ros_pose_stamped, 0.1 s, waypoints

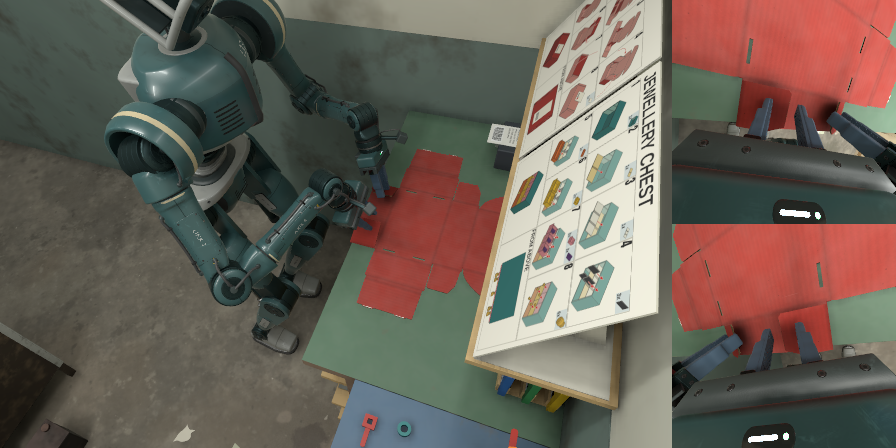R 408 -11 48, 35 30 -89, -1 -95 -32, 32. L 411 96 46, 33 -31 -89, -2 -95 32, 32. Base. Camera 676 -691 1041, -28 52 -81, 93 34 -11
right_pose: {position: {x: 0.4079, y: -0.0109, z: 0.0480}, orientation: {x: -0.971, y: 0.036, z: -0.176, w: 0.159}}
right_gripper: {position: 0.0318}
left_pose: {position: {x: 0.4114, y: 0.0958, z: 0.0459}, orientation: {x: 0.972, y: 0.016, z: 0.166, w: 0.163}}
left_gripper: {position: 0.0320}
base: {forward: 0.0000, left: 0.0000, turn_left: 0.000}

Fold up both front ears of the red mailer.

right_pose: {position: {x: 0.4070, y: -0.0032, z: 0.0310}, orientation: {x: -0.967, y: 0.040, z: -0.177, w: 0.180}}
right_gripper: {position: 0.0317}
left_pose: {position: {x: 0.4089, y: 0.0878, z: 0.0299}, orientation: {x: 0.968, y: 0.020, z: 0.167, w: 0.187}}
base: {forward: 0.0000, left: 0.0001, turn_left: 0.000}
